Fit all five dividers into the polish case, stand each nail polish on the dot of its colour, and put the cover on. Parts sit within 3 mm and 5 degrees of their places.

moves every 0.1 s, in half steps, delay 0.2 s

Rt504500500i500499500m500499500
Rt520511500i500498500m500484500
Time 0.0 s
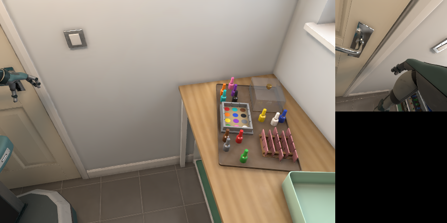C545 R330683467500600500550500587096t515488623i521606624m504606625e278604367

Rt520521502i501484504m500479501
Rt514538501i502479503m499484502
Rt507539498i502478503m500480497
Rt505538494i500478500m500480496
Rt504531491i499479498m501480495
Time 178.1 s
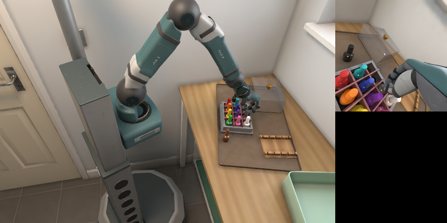C545 R587706451496600497598504519005t515537624i521555625m504559625e509581434

Rt500505498i500498499m500497499
Rt500501500i500499500m500499500
Rt500498500i500502500m500502500
Rt500496500i500504500m500504500
Rt500493500i500509500m500507500
Rt500493500i500509500m500507500
Rt500496500i500506500m500502500
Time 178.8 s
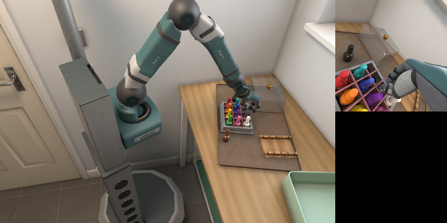C545 R587705451496600497598504519014t515533624i522560625m504564626e509581434

hold
hold
Rm500499500
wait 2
R500480502t500494500i500506500m500506500
R499462511500498502500
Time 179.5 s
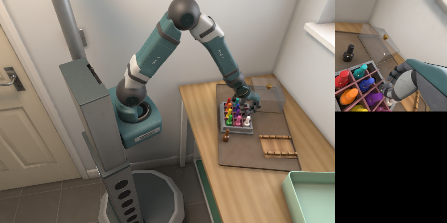C545 R587705451496600497598504519022t515528624i522565625m504565626e509581434

R496462540500492502500
R493474572501486504500
R494488590501482504500
R491496597501482504500
R490504599501482504500
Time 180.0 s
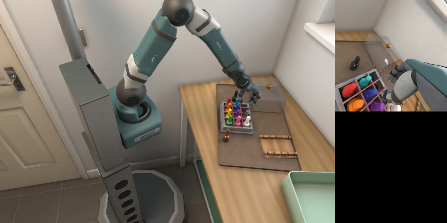C545 R586698463494600497596506527034t515523624i522571625m504571626e505579438

R491510597499482504500
R491514589499484504500
R492518576500486502500
R494518551500492502500
R497516528500496502500
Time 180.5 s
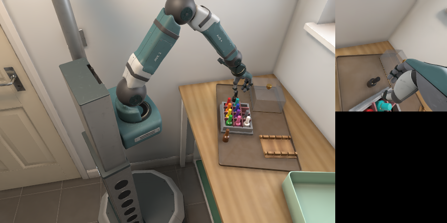C545 R584701486491600495590510541034t515523624i522571625m504571626e507583447

R497512513
hold
hold
R500500500
hold
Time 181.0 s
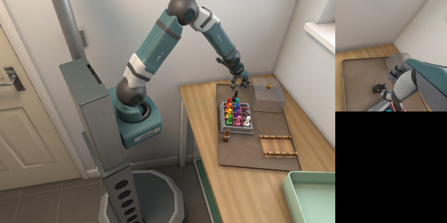C545 R584703490490599495590511543034t515523624i522571625m504571626e509585449

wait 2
R498508500t500505500i499496500m500494499
R498518500
R498524500t500505500m500495500
R500524500t500504500i500496500m500496500
R500518500t500504500m500496500
R500510500t500504500i500496500m500495500
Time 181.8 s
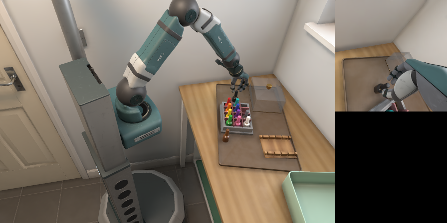C545 R584707490490599496590511543024t515528624i521567625m504566625e511587450

R500504500t500504500i500496500m500496500
R500502500t500504500i500496500m500495500
Rt500504500i500496500m500495500
Rt500504500i500496500m500495500
Rt500499500i500496500m500501500
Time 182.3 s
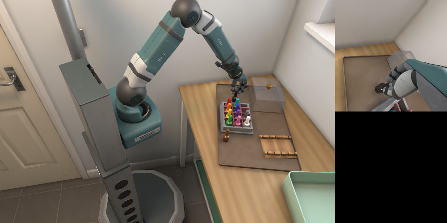C545 R584709490490599496590511543011t515534624i521561625m504559625e512588451

Ri500495500m500501500
Rt500505498i500499499m500497499
Rt501512496i500497498m501495498
Rt501510498i500498499m500496499
Rt501509498i500496499
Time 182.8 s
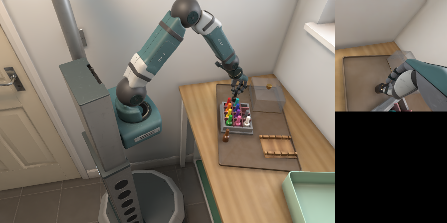C545 R584709490490599496590511543009t515534624i521558625m504557625e512588451

Rt500510497i500495498m500495498
Rt500510497i499494498
hold
hold
R500472498i500494498
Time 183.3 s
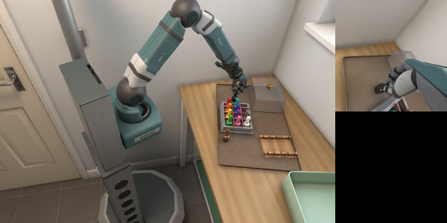C545 R584709490490599496590511543006t516536624i521558625m503557626e512588451

R500440494500500498500
R502416477500502498500t500511497m501494498
R504410460500506498500
R510416442501510496500t500512496i499493497m501493497
R515428426501514496500t500514495i499492497
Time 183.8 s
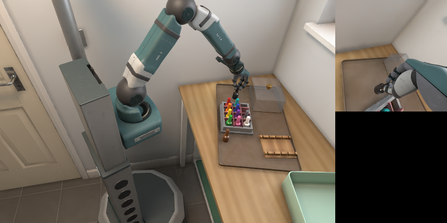C545 R584696487492600496590509542006t516537624i521558625m504557626e504580445

R517452411499516496500
R517480405499516496500m500492496
R517520418499514496500
R511550437499510496500
R508552465
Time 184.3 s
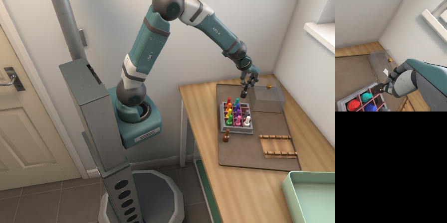C545 R588684466495600497595505530005t516537624i521558625m504557626e498575436

R502538485t500509497i500495498m501494497
R500520494
Rt499509497
R500500498500500500500
hold
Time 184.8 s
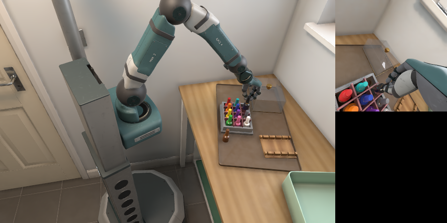C545 R589694460497600496596504527006t516536624i521558625m504557626e503578436

R500504500
R500522500
R502540500499500502500
R502548500
R500546500
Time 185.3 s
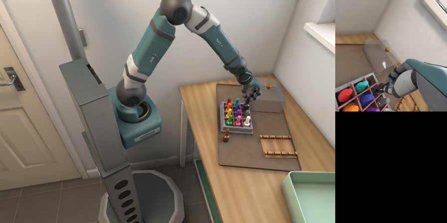C545 R589697460496600496596505527006t516536624i521558625m504557626e505579437

R500534500
R500520500500500500500
hold
R500502500
hold
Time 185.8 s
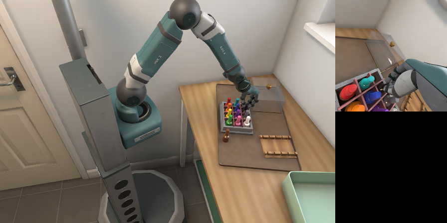C545 R589706460495600496596506527006t516536624i521558625m504557626e510583438

hold
Rt499507498i500496499m501495498
Rt500503499i500499499m500498499
Rt500499500i500501500m500501500
Rt500497500i500503500m500503500
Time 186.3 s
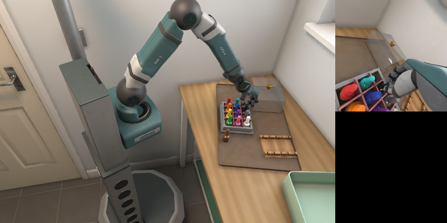C545 R589706460495600496596506527006t516536624i521558625m504557626e510583438

Rt500495500i500505500m500505500
Rt500493500i500508501m500509500
Rt500495500i500505501m500506500
Ri500501501
Ri500499500
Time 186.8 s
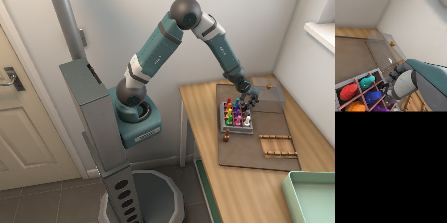C545 R589706460495600496596506527020t516530624i521565625m504565626e510583438

Rm500499500
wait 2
R497476497500500502500t500494500i500507500m500506500
R491454488499502504500
R470454462500508506500
R449470436500514508500
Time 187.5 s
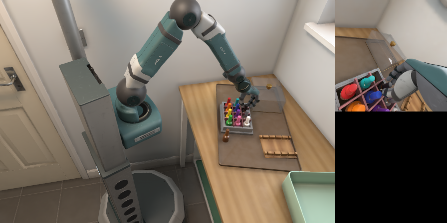C545 R589703460494600496596507527028t515525624i521568625m504568626e507581437

R439486422500518510500
R436496417500520508500
R436506415500520508500
R437512415500522508500
R441518420500522508500
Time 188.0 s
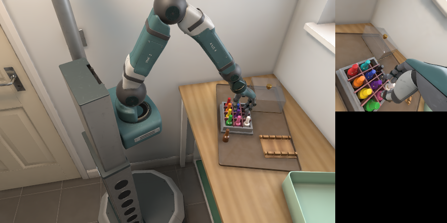C545 R574697443487599497598513513034t515522624i521572625m504571626e495573429

R447522429500520508500
R465522449500514508500
R483518471500508506500
R494514485
R498506492500502502500
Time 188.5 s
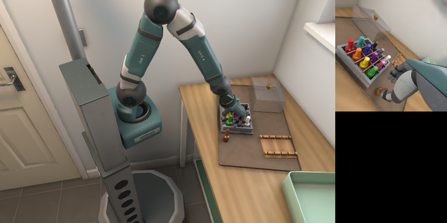C545 R561702427480598501598520497034t515522624i521572625m504571626e493572425

R499502494
hold
hold
hold
hold
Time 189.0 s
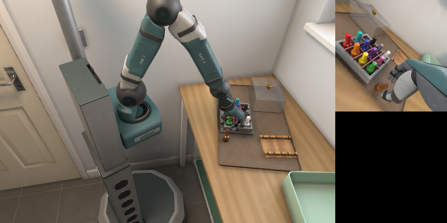C545 R561703425479598501598521495034t515522624i521572625m504571626e494573425

R500508500t500505500i500495500m500494500
R498518499500500500500
R498524499t500505500i500495500m500494499
R500522498t500504500i500495500m500494499
R500518500t500504500i500495500m500494500
R500512500t499504500i500495500
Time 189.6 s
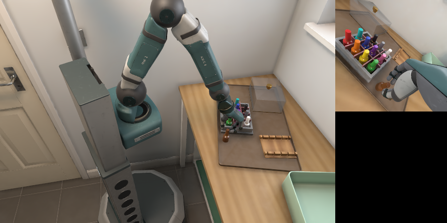C545 R560708425479598501598521495022t516528624i521565625m504564625e497574424

Rt499504500i500495500m500495500
Rt500504500i500495500m500494500
Rt500505500i500494500m500494500
Rt501500500i500494500m500497500
Rt500504499i499497499m501499499
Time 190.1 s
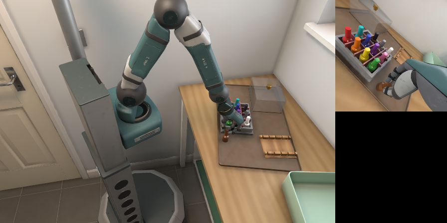C545 R560709425479598501598521495009t515533625i522558626m504556626e499575424

Rt501511496i499495497m501497498
Rt501516495i499493497m501496498
Rt501512496i500494497m500497498
R500496500m500496498
R500470502i499493497
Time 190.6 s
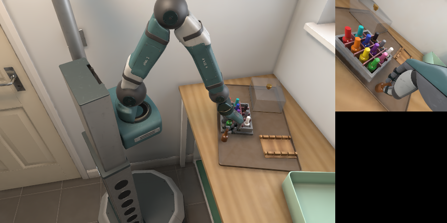C545 R560709425479598501598521495007t516535624i521557625m504556626e499575424

R504440507500498498500
R509416520499492496500
R519408536499488496500
R534412553499484496500i499492497m500495498
R544426567499480496500t500512496i499491497
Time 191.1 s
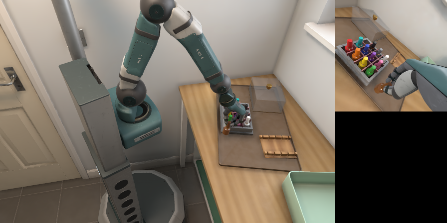C545 R563693429482598500598518500006t516535624i521558625m504556625e486570426

R551444580499478496500t501513495i499490496m501494497
R557458587501478496500
R560476592501480496500t501513496
R561492594501480496500i500490497
R558510593501480496500
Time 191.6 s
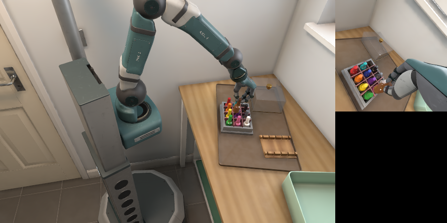C545 R576679448486599496597515518006t515535623i521557625m504555625e487570430

R555526589500482494500
R546548575502486493500
R535562557502490493500
R519558534501494496500
R506542515501496496500
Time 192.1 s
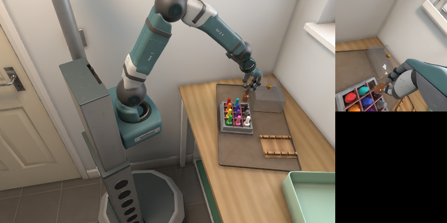C545 R590688468490599494594511532006t515535624i522557625m504556625e502578438

R499522502
hold
hold
R500500500
R500504500
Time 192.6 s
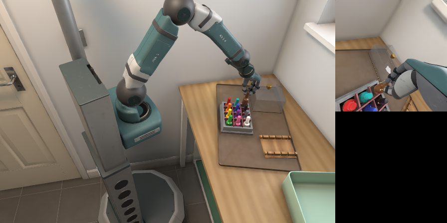C545 R591694470492600494594509534006t515535624i522557625m504556625e505580440

R498520500500498498500
R498540500
R500550500500498498500
R500548500
R500536500
R500520500
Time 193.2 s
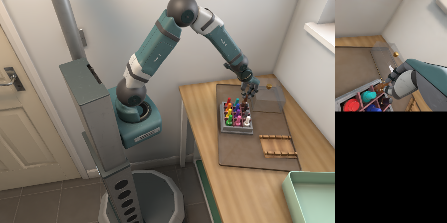C545 R591702470494600494593508535006t515535624i522557625m504556625e510584442

R500508500
hold
hold
Rt501510497i499493497m500495498
Rt500503499i500498499m500498499
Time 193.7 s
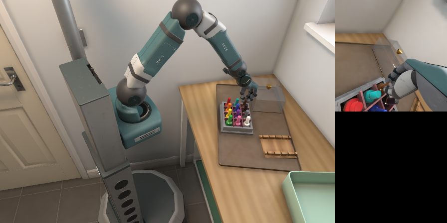C545 R591706470494600494593508535006t515535624i522557625m504556625e512585442

Rt500499500i500501500m500501500
Rt500497500i500503500m500503500
Rt500495500i500505500m500505500
Rt500493500i500508500m500510500
Rt500496500i500506500m500508500
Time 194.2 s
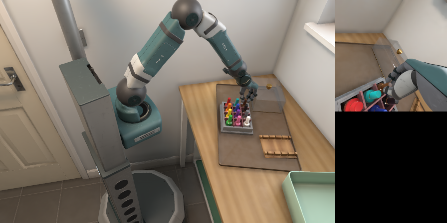C545 R591706470494600494593508535013t515532624i522560625m504559626e512585442

Rt500499500i499503500m500504500
hold
hold
R500482500
R502464501499500502500
R510456506498500509500
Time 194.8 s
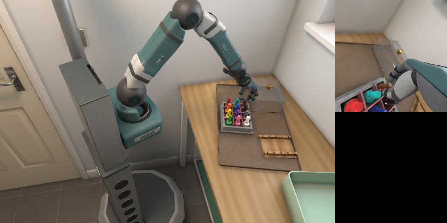C545 R590705470494600494593508535022t515528624i521566625m504566626e511584442

R515460509496500516500
R515470509495500514500
R510482506496498509500
R505490503
hold
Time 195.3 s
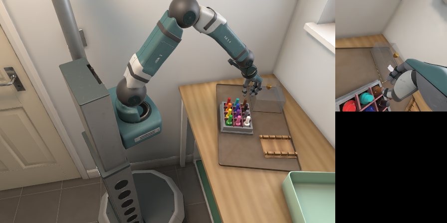C545 R593696471485598491592517535022t515528624i521566625m504566626e510583442

R500500500
hold
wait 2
Rt515515498i500486497m500485496
Rt516519497i500482494m500482492
Rt514516497i499482494m501483492
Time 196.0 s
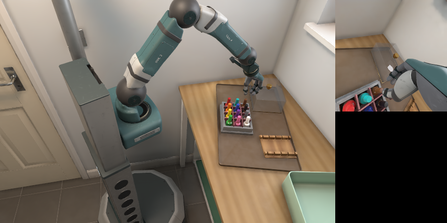C545 R593695471484598490592518535021t516529624i521565625m504565625e510583442

Rt511508497i499489495m501491494
Rt509504498
Rt508502498
Rt507501499
Rt506501498
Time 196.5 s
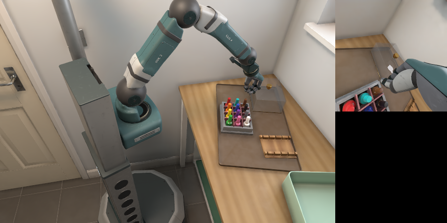C545 R593695471484598490592518535000t538546621i520544618m505545616e510584442

Rt506501498
Rt506500498
Rt506500498
Rt506500498
R500500500500502500500t506500498
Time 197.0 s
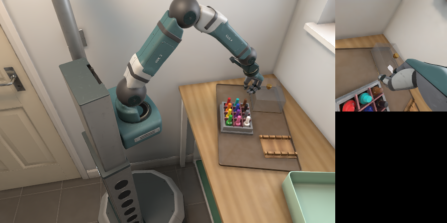C545 R593695471484598490592518535000t548547618i520543618m505545616e510584442

R500498500503508503500t506500498
R502494500504516509500t506501498
R506492500507524513500t506501498
R511494501508528515500t506501497
R516494504508530515500t506501497
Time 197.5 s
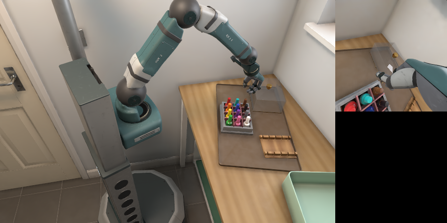C545 R593694472479598494593521528000t557548615i520543618m505545616e511584442

R523494509508532515500t506501497
R530496511508532516500t505501497
R534498512506532515500t505501496
R536500514506532515500t505501496
R537500516506532515500t505501497
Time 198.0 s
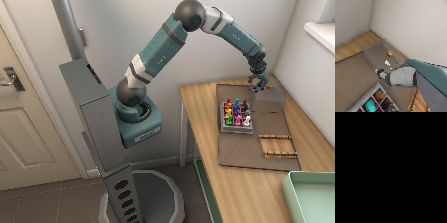C545 R598693474466594509594534503000t567549610i520543618m505545616e517589443

R539502517504532516500
R542504518503534514500
R542504518503534514500
R539504517501532514500
R535506518501532514500
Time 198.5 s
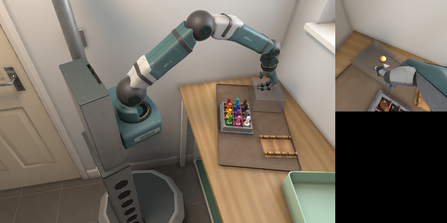C545 R608693479459588524586546477000t572550606i520543618m505545616e527601446

R533510518501534512500
R529510516499534513500
R524510513499532513500
R515512511499530513500
R509512510499528511500
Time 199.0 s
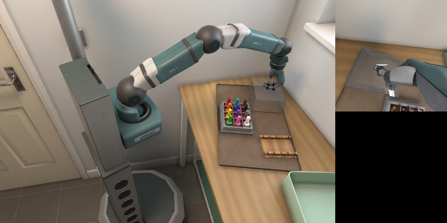C545 R617695484457582537569556454000t572551606i520543618m505545616e535617449

R504508507498520507500
R501504504499512504500
hold
R500500500500502500500
hold
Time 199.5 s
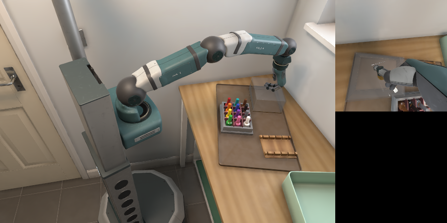C545 R619697486459580544555560442000t572551606i520543618m505545616e538624451

R500500500
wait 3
R502516501
R503532503501500498500
R503534503
R503524503
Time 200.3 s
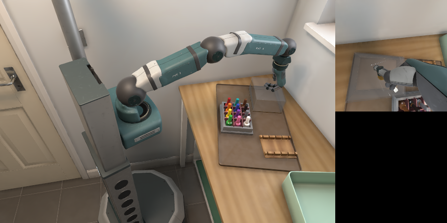C545 R619699486460580544555560442000t572551606i520543618m505545616e538625451

hold
R500504502
R500500500
hold
Rt492498505
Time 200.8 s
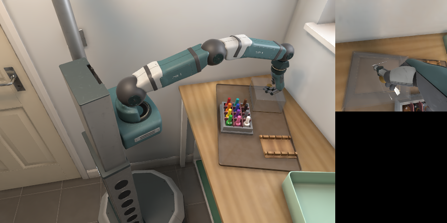C545 R619704487460580545555560442000t572551606i520543618m505545616e538627451

hold
Rt492498504
Rt493499504
Rt492499504
Rt492499504
Rt492499503
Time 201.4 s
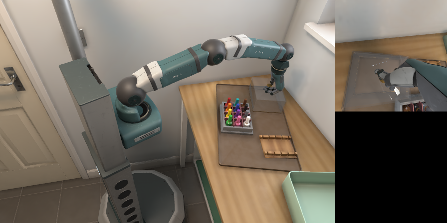C545 R620704487460580545555560442000t561548613i520543618m505545616e538627451

Rt492499503
Rt492499503
hold
Rt492500504i500501501
Rt492501503i501502501
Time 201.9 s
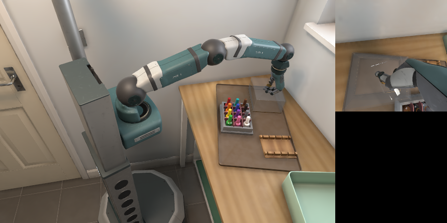C545 R620703487460580545555560442000t558546615i520543618m505545616e538627451

hold
R500498500
R500484500
R498462500500500500500
R492434494
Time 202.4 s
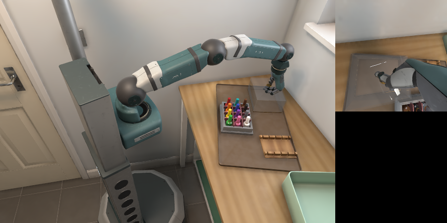C545 R619703487460580545555560442000t558546615i521544618m505545616e538626451

R482414486500502500500
R467410473500504500500
R452416465500506500500
R439424455500506500500
R432434449500506500500
